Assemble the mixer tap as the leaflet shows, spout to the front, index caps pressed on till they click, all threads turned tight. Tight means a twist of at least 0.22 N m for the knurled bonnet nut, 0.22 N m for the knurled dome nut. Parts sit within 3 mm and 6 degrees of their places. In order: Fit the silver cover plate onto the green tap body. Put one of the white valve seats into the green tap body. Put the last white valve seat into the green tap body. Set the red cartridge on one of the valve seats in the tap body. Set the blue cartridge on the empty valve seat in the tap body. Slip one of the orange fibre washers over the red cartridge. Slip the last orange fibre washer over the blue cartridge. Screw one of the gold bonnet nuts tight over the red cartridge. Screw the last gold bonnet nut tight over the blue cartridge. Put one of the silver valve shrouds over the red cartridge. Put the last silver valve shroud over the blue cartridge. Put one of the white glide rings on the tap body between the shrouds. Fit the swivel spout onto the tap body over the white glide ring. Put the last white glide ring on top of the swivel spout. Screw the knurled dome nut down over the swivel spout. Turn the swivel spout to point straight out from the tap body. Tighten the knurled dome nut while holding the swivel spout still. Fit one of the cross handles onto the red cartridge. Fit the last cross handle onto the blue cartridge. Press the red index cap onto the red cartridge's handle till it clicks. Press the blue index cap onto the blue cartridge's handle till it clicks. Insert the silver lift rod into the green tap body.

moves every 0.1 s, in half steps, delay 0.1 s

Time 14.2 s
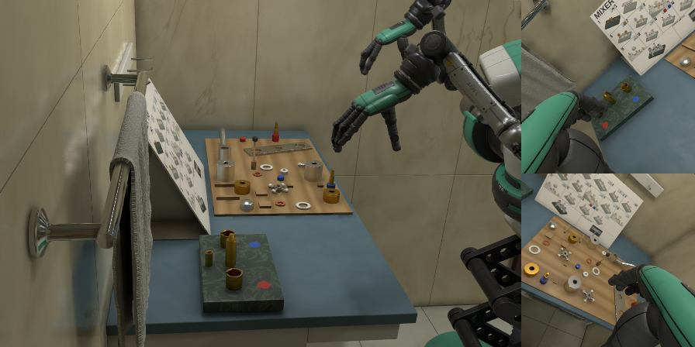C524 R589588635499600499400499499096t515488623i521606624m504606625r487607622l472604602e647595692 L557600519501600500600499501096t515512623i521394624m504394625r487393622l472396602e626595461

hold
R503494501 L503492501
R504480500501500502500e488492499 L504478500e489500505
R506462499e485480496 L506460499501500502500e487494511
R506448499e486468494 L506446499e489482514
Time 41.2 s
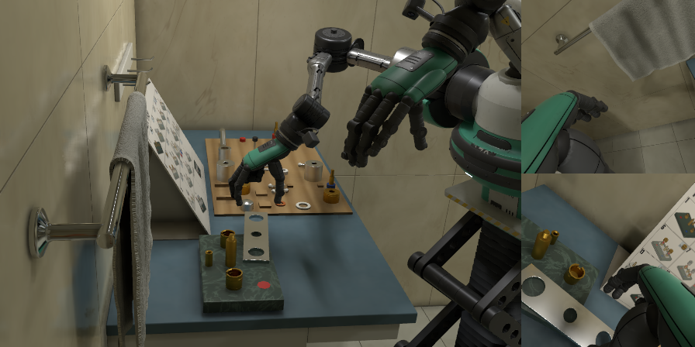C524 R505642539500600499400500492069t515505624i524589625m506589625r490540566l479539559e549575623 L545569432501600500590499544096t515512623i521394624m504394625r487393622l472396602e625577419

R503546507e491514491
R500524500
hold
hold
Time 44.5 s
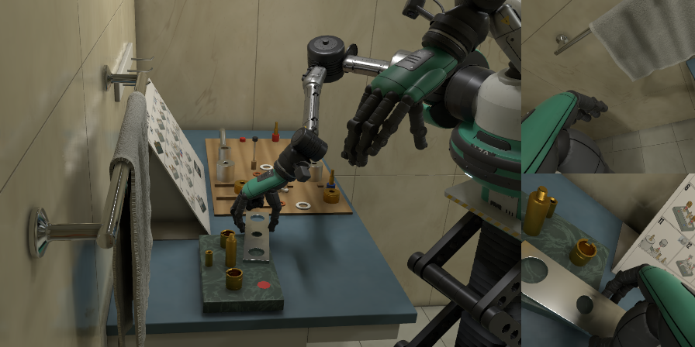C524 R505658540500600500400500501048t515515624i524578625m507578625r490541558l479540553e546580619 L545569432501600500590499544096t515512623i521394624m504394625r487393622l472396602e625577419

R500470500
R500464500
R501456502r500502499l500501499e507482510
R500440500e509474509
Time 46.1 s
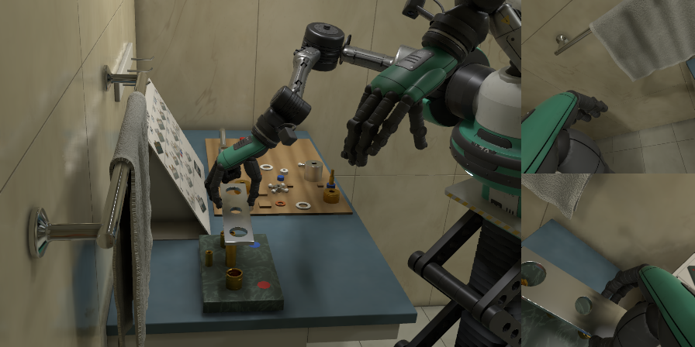C524 R492631513500600500401500489048t515515624i524578625m507578625r490543556l478542551e540569598 L545569432501600500590499544096t515512623i521394624m504394625r487393622l472396602e625577419

R496524495
R500510500498500501500
hold
hold
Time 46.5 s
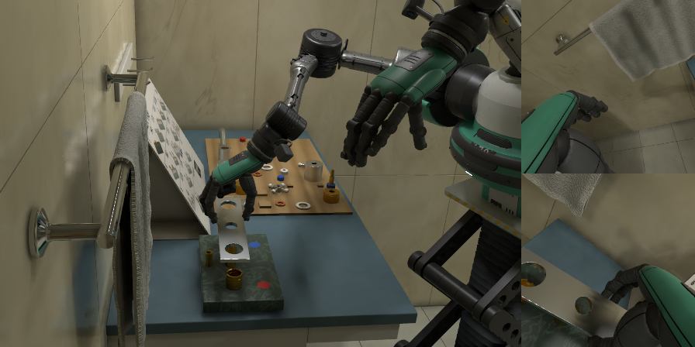C524 R491637511500600500401500489048t515515624i524578625m507578625r490543556l478542551e539571595 L544569432501600500590499544096t515512623i521394624m504394625r487393622l472396602e625577419

hold
R499506503490500498500
R499512503484498494500
R502516504487498495500
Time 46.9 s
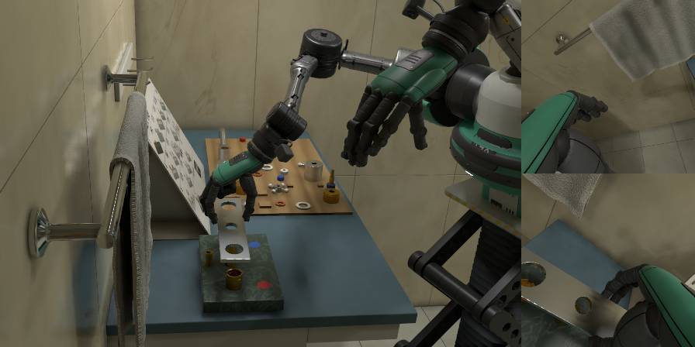C524 R490638511500600498401500489048t515515624i524578625m507578625r490543556l478542551e539572596 L545569432501600500590499544096t515512623i521394624m504394625r487393622l472396602e625577419

R501518502
R502522499
R502524499
R500526500
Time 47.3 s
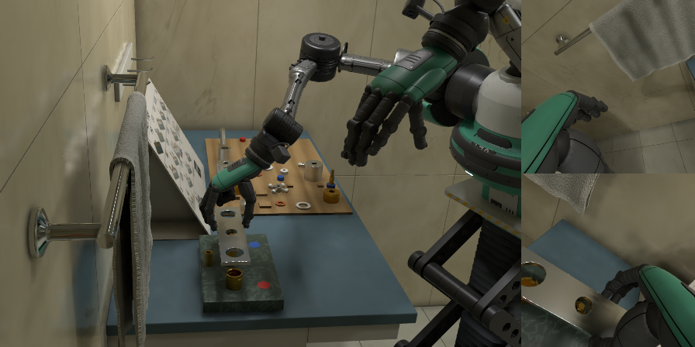C524 R491642511502600492401501488048t515515624i524578625m507578625r490543556l478542551e539575599 L545569432501600500590499544096t515512623i521394624m504394625r487393622l472396602e625577419

R501528502e498506496
R501530502e497508495
R500528500e498512496
R500530500e498510492
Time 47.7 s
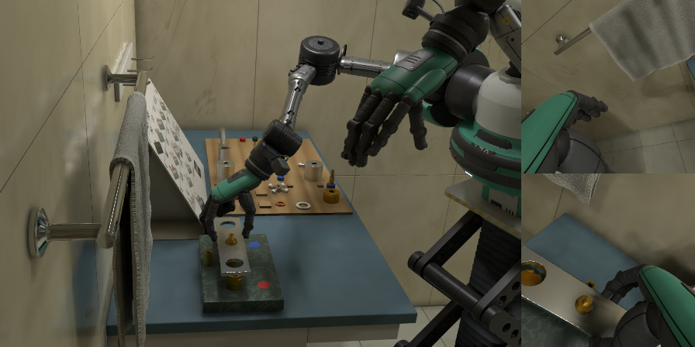C524 R491648511502600492401501488048t515515624i524578625m507578625r490543556l478542551e538577598 L545569432501600500590499544096t515512623i521394624m504394625r487393622l472396602e625577419

R500528500
R501528502
R503524501
R501514502
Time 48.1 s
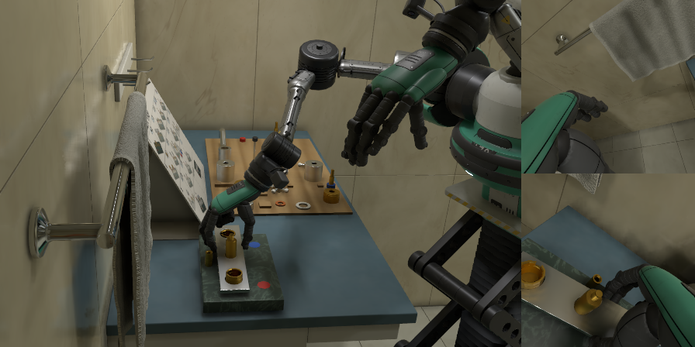C524 R491655511502600492401501488048t515515624i524577625m507577625r490543556l478542551e538579596 L545569432501600500590499544096t515512623i521394624m504394625r487393622l472396602e625577419

hold
hold
hold
hold
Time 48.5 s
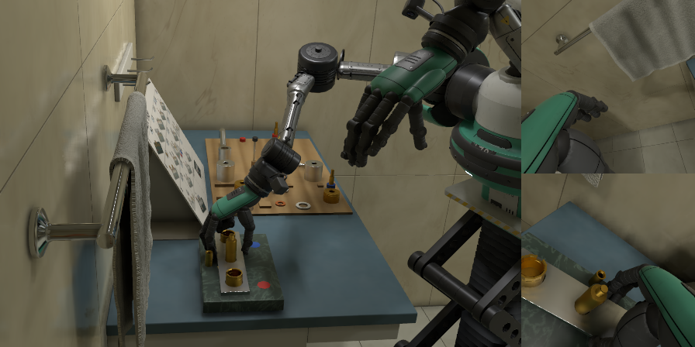C524 R491657511502600492401501488048t515515624i524577625m507577625r490543556l478542551e538580596 L545569432501600500590499544096t515512623i521394624m504394625r487393622l472396602e625577419

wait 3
Rt501519497i500491499m499491498
Rt499500500i500499500m500499500
Rt500499500i500501500m500501500
Rt500499500i499502500m500502500
Rt500499500i500502500m500502500
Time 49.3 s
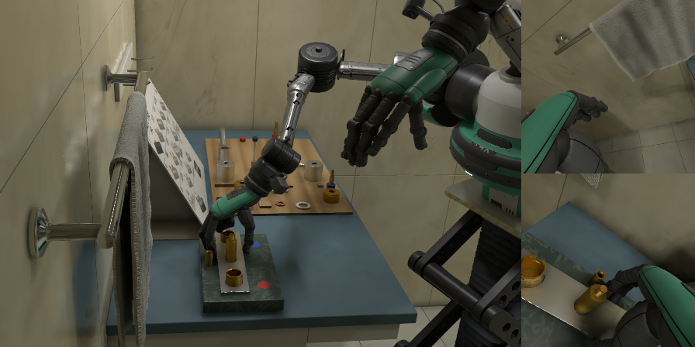C524 R490657511502600492401501488052t515512625i524579626m507579625r490543556l478542551e538580596 L545569432501600500590499544096t515512623i521394624m504394625r487393622l472396602e625577419

Rt500498500i500503500m500503500
Rt500493500i500507500m500507500r500498504l500498503
Rt500495500i500505500m500505500l500499503
Rt500498500r500498507l500499503
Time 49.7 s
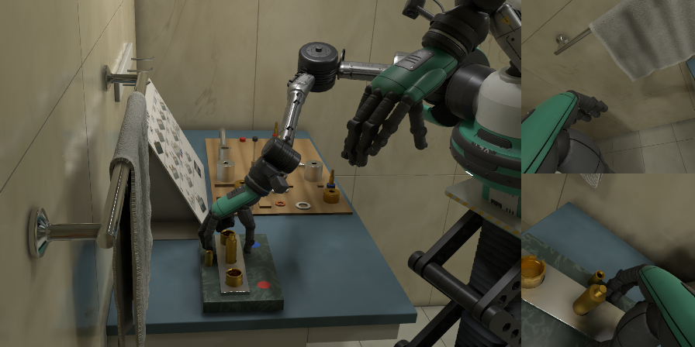C524 R491656511502600492401501488061t515508625i524584626m507584625r490542558l478541552e538580596 L545569432501600500590499544096t515512623i521394624m504394625r487393622l472396602e625577419

Rr500500504l501498504
R500490500t500501500r500500504
R500476500r500500502l501499503
R500466500r500500502
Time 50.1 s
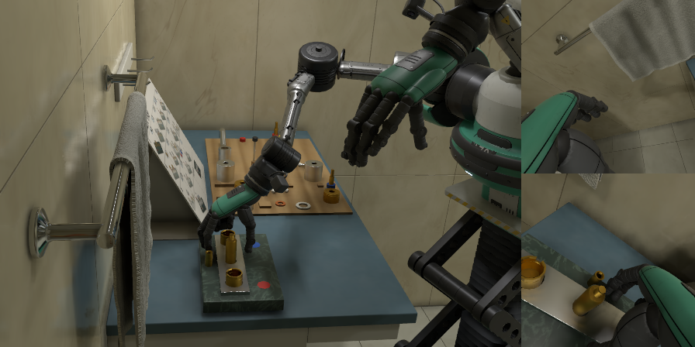C524 R490655511502600492401501488063t515508625i524585626m507585625r490541563l479539557e538580596 L545569432501600500590499544096t515512623i521394624m504394625r487393622l472396602e625577419

R500464500r500500502l500500502
R500472500
R500486500r500499501
hold
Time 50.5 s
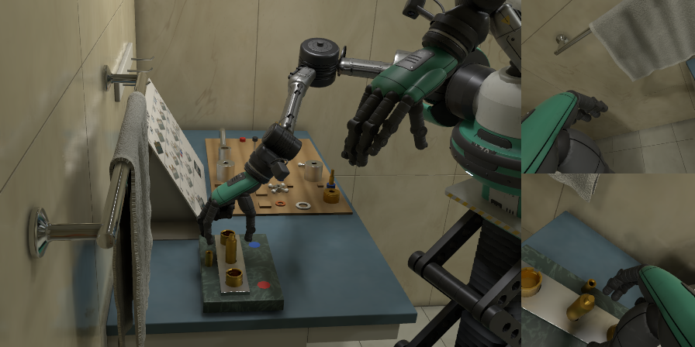C524 R490649511502600492401501488063t515508625i524585626m507585625r490541566l478539559e538577598 L545569432501600500590499544096t515512623i521394624m504394625r487393622l472396602e625577419

hold
hold
hold
R502500499
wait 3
Ri500501500m499499500
Rt500496501i498506501m499489498
Rt500488500i495513500m498467479
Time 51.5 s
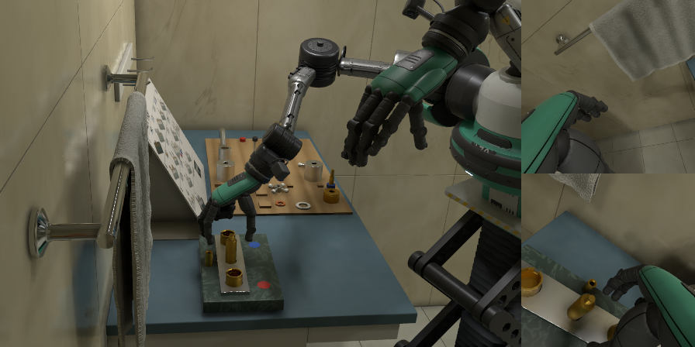C524 R491649511502600492401501488063t515508625i524586626m506584625r490540566l478539559e538577597 L545569432501600500590499544096t515512623i521394624m504394625r487393622l472396602e625577419

Rt500483499i494516499m500462461
Rt500485498i494513498m501475457
Ri496507498m501491472
Rm500499489
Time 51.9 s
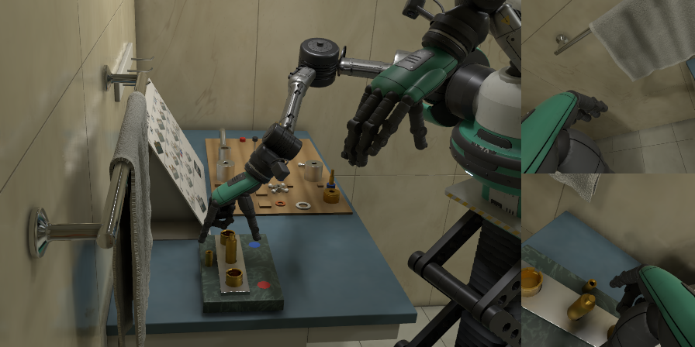C524 R491649511502600492401501488070t515490624i517605624m506544582r490540566l478539559e538577597 L545569432501600500590499544096t515512623i521394624m504394625r487393622l472396602e625577419

Rm500500496
hold
R501490502t500510502i500495502
R502474504t500515502i500489502
R507466523t500515498i500489501
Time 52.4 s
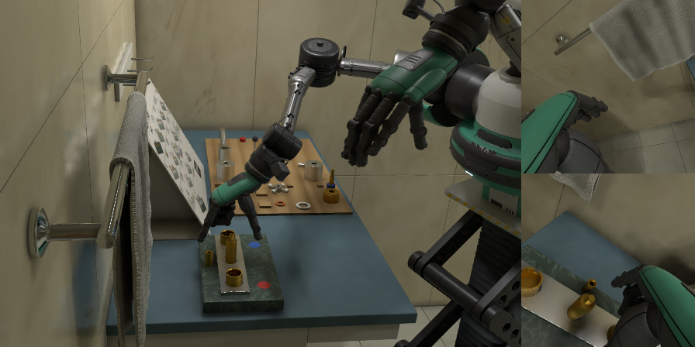C524 R491649511502600492401501488069t515490624i515604624m506544575r490540566l478539559e539577598 L545569432501600500590499544096t515512623i521394624m504394625r487393622l472396602e625577419

R517472558497500499500t500510495i500489497e518486565
R525484588495498498500t500509488i500490491e531490592
R529494602493498499500t501510485i500487484
R529496606493498499500t501510488i501489486
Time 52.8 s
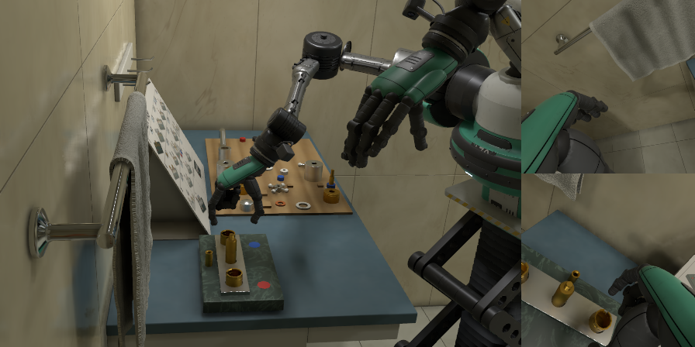C524 R494643521502599490401501487042t515508619i515587622m506544575r490540566l478539559e542575610 L545569432501600500590499544096t515512623i521394624m504394625r487393622l472396602e625577419

R532500607495498498500t501509493i501490491
R531500605495498498500t500503497i500497497
R531500605495498498500t500505499i500496500
R529500606495498498500t500502500i500498500
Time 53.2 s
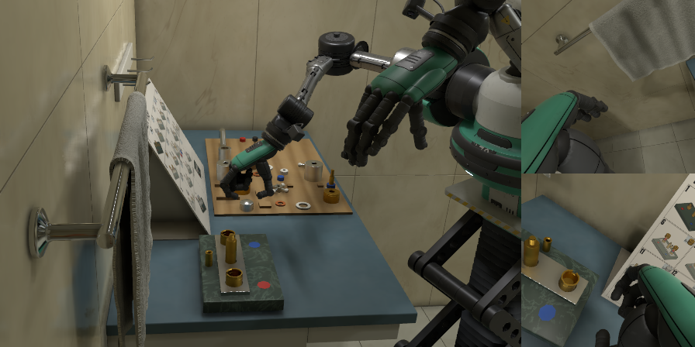C524 R500643543502599485401500486025t517519607i516574607m506544575r490540566l478539559e556579632 L545569432501600500590499544096t515512623i521394624m504394625r487393622l472396602e625577419

R529500606493498499500t500507498i501492497m500500497r500500498l501500499
R529500606493498499500t500502500i500498500m500499500r500501500l500500501
R531500605494498496500t500503499i500495499m500500499r500500499l501500500e617536555
R528500604495498498500t500498501i499502502m500500501r500500501l500500501e616536542
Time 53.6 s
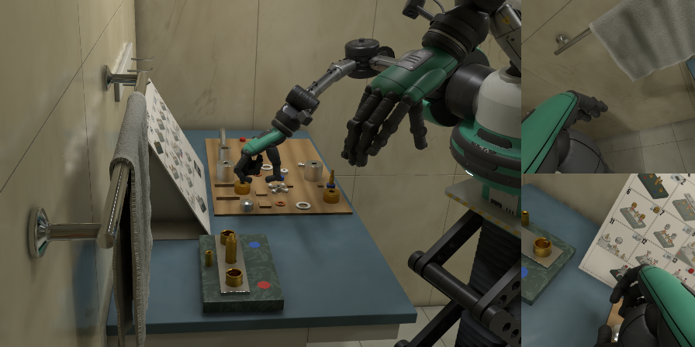C524 R506643566503598481401500485017t516524605i517569606m506544573r490540565l479539559e578585649 L545569432501600500590499544096t515512623i521394624m504394625r487393622l472396602e625577419

R528500604495498498500i500502501e614532529
R529500606495500498500e609522519
R528498604493500499500i500501500e601516511
R529500606495498498500e592516502
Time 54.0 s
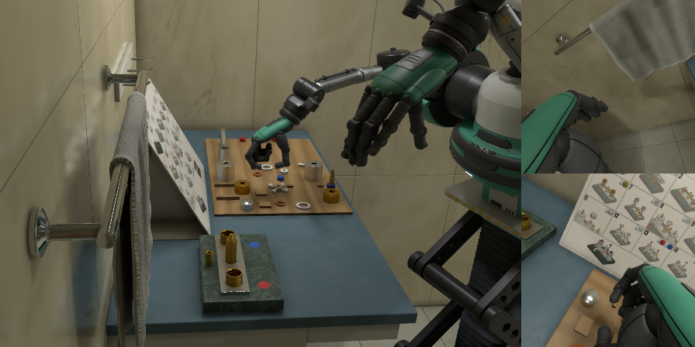C524 R512643588504597477401500484019t516523606i517570608m506544574r490540566l479539560e602591655 L545569432501600500590499544096t515512623i521394624m504394625r487393622l472396602e625577419

R527500607495498498500e583516498
R527500607493498499500e573514494
R527502607495498498500e562514490
R528506604495498498500e548518490
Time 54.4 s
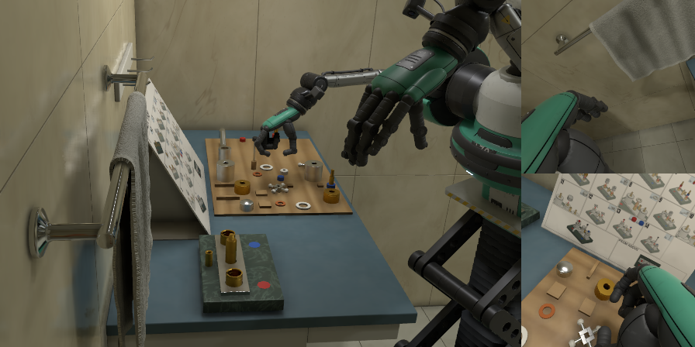C524 R518643610505596472401500483019t516523606i517571608m506544574r490540566l479539560e620594655 L545569432501600500590499544096t515512623i521394624m504394625r487393622l472396602e625577419

R527516602495498498500e539520488
R522536587495498498500
R515556559
R509564533
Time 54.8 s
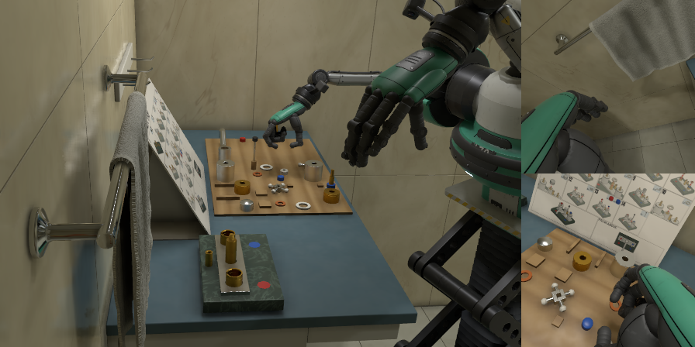C524 R524647630506595468402500482019t516523606i517571608m506544574r490540566l479539560e628599652 L545569432501600500590499544096t515512623i521394624m504394625r487393622l472396602e625577419

R504552513
R501532502
R500514500
R500502500
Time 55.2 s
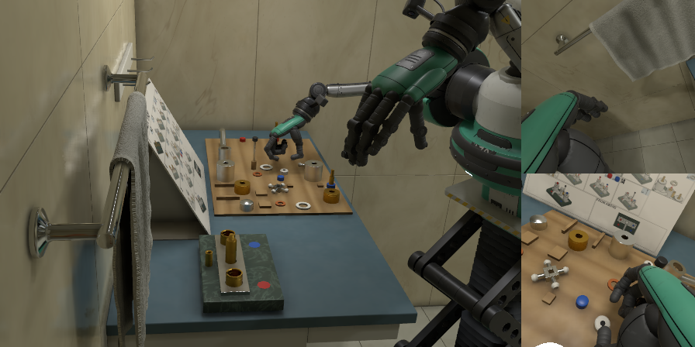C524 R525658635506594468402500482019t516523606i517571608m506544574r490540566l479539560e628601652 L545569432501600500590499544096t515512623i521394624m504394625r487393622l472396602e625577419

hold
hold
R502510499
R503522501
R503528501e496496502
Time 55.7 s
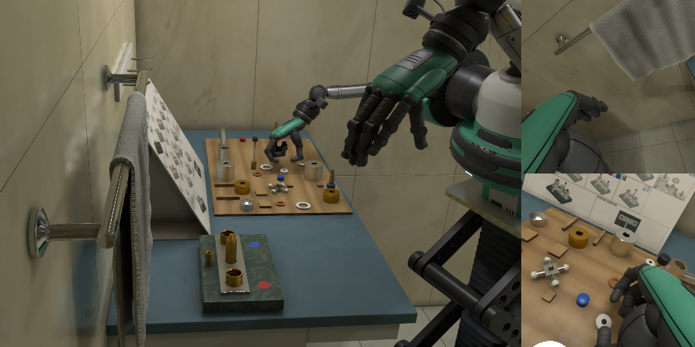C524 R525659635506595468402500482019t516523606i517571608m506544574r490540566l479539560e628601652 L545569432501600500590499544096t515512623i521394624m504394625r487393622l472396602e625577419

R500526500e495490504
R501526502e495496503
R503524501e496504500
R499510498e500500500
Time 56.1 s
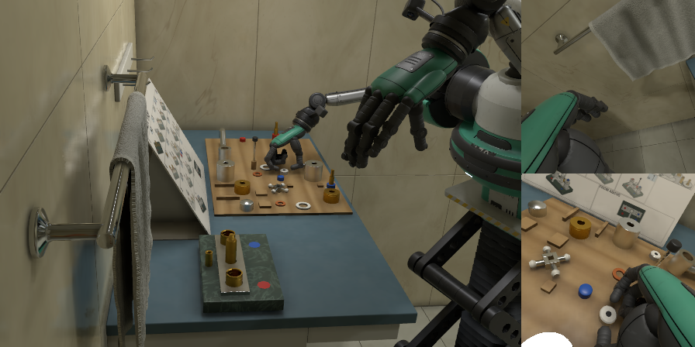C524 R525665635506595468402500482019t516523606i517571608m506544574r490540566l479539560e627600652 L545569432501600500590499544096t515512623i521394624m504394625r487393622l472396602e625577419

Re498498501
hold
Rt501503500i500497500
Rt501508500i501492500
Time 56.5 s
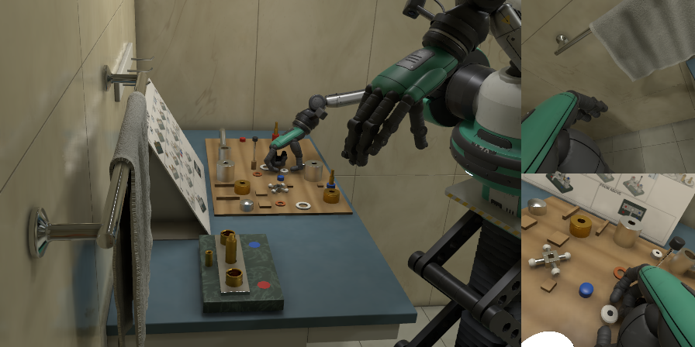C524 R525666635506595468402500482019t516523606i517571608m506544574r490540566l479539560e627600652 L545569432501600500590499544096t515512623i521394624m504394625r487393622l472396602e625577419

Rt501511500i501488500
Rt500509500i501490500
Rt500502500i500499499
Rt500499498i501497497m500500499r500500499l500500499
